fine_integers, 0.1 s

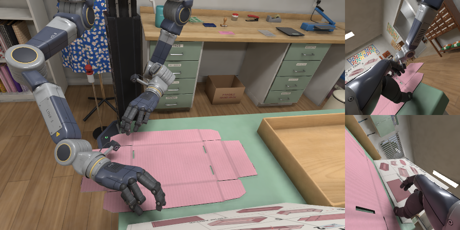R 765 -162 840, 74 30 -60, 36 58 73, 57, tips 15 11 124, 24 83 125, 6 83 125, -10 40 66, -22 39 60. L 497 -130 837, 40 -44 -80, -55 59 -59, 58, tips 17 -9 125, 24 -83 125, 6 -82 125, -10 -40 66, -22 -39 59. Base. Camera 976 -237 1310, -68 36 -64, 41 91 8
76456,-16178,83956,8793,21796,8110,5702,1507,1071,12442,2365,8262,12541,617,8285,12513,-1010,4003,6603,-2166,3889,5982,49661,-12967,83661,-10250,25918,-8550,5813,1715,-923,12463,2367,-8259,12526,585,-8213,12532,-990,-4016,6604,-2166,-3870,5916,0,0,0

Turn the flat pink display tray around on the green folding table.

76493,-16172,83677,8829,21830,8111,6269,1856,501,12452,2362,8278,12542,597,8297,12485,-1015,4012,6676,-2114,3964,5989,49836,-13014,83286,-10200,25897,-8550,6039,1320,-723,12463,2364,-8275,12527,583,-8228,12536,-1019,-4029,6667,-2145,-3871,5918,-195,-2,0
